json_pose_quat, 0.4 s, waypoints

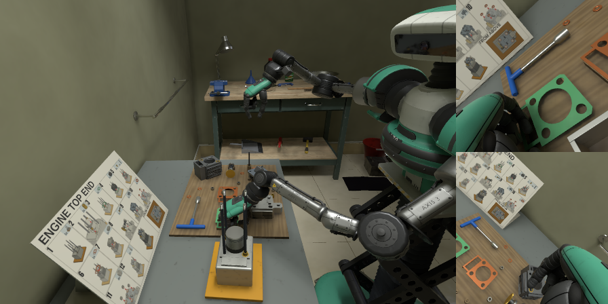R 509 -244 323, 1 1 -100, 98 17 1, 11, tips 15 29 124, 15 66 125, 6 44 74, -10 41 66, -21 39 60. L 591 18 18, -2 1 -100, -100 4 2, 10, tips 17 -29 107, 17 -65 108, 7 -44 74, -10 -40 66, -21 -39 59. Base. Camera 567 715 646, 5 -89 -44, -100 -3 -4
{"right": {"position": [0.509, -0.244, 0.323], "rotation": [0.000, -0.643, -0.766, -0.006], "gripper": 0.011, "thumb": [0.015, 0.029, 0.124], "index": [0.015, 0.066, 0.125], "middle": [0.006, 0.044, 0.074], "ring": [-0.010, 0.041, 0.066], "little": [-0.021, 0.039, 0.060]}, "left": {"position": [0.591, 0.018, 0.018], "rotation": [0.003, 0.694, -0.720, -0.009], "gripper": 0.010, "thumb": [0.017, -0.029, 0.107], "index": [0.017, -0.065, 0.108], "middle": [0.007, -0.044, 0.074], "ring": [-0.010, -0.040, 0.066], "little": [-0.021, -0.039, 0.059]}, "base": [0.000, 0.000, 0.000]}

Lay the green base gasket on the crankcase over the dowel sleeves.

{"right": {"thumb": [0.015, 0.029, 0.125], "ring": [-0.010, 0.041, 0.065], "little": [-0.022, 0.040, 0.059]}, "left": {"position": [0.591, 0.015, 0.014], "rotation": [0.002, 0.694, -0.720, -0.008], "little": [-0.021, -0.039, 0.060]}}
